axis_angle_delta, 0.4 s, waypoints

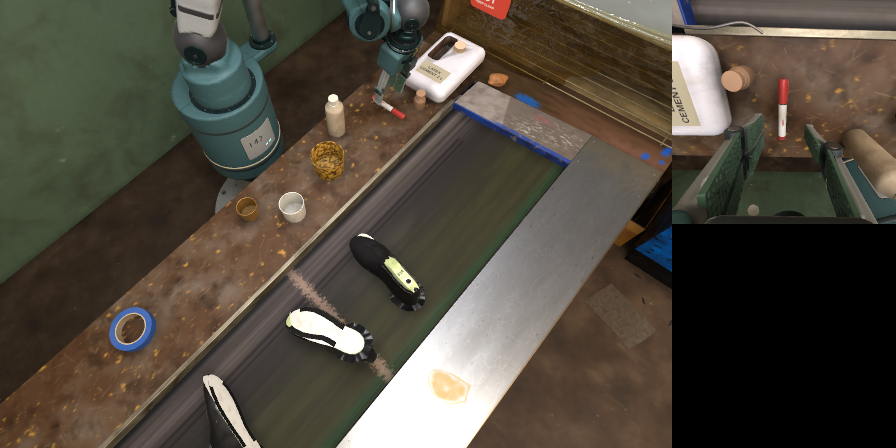R 393 352 84, -20 -1 -98, 0 -100 0, 70. Camera 954 -373 1040, -34 27 -90, 73 68 -8

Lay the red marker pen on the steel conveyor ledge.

position: -0.4 0.4 -1.8; rotation: 0.04 -1.00 0.00 5.4
